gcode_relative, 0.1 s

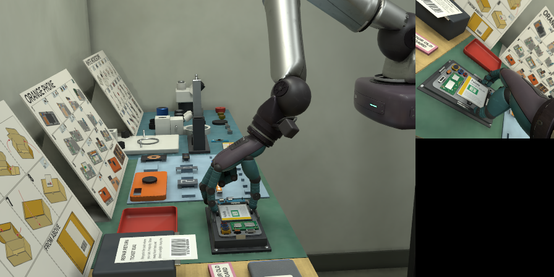R 499 263 40, 1 0 -100, 100 3 1, 62, tips 15 7 124, 24 83 126, 6 84 125, -10 43 56, -22 42 51. Base. Camera 590 1148 406, -5 -97 -25, -100 6 -2

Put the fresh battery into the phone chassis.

G91 G1 X-0.1 Y-0.1 Z3.3 A0.0 B0.0 C0.0 S64.1
M100 (index) 0.0 0.3 -1.0
